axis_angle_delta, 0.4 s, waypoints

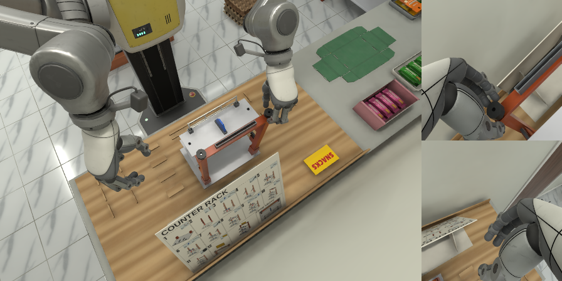R 633 -251 1244, 2 33 -94, 53 -81 -27, 37, tips 14 24 134, 26 77 136, 7 78 135, -11 43 71. L 645 116 1133, -1 0 -100, -97 23 1, 32, tips 15 -26 134, 26 -75 135, 7 -75 135, -11 -43 71. Base. Camera 832 -191 1701, -33 19 -92, 54 84 -2

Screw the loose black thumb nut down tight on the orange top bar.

right position: 0.0 -0.2 0.0; rotation: 0.94 -0.33 -0.10 0.1; thumb: 0.0 0.0 0.0; index: 0.0 0.0 0.0; middle: 0.0 -0.1 0.0; ring: 0.0 0.0 0.0
left position: 0.1 -0.2 0.1; rotation: 0.01 -0.01 1.00 47.7; thumb: 0.0 0.0 0.0; index: 0.0 0.0 0.1; middle: 0.0 0.1 0.0; ring: 0.0 0.0 0.0
base: 0.0 0.0 0.0
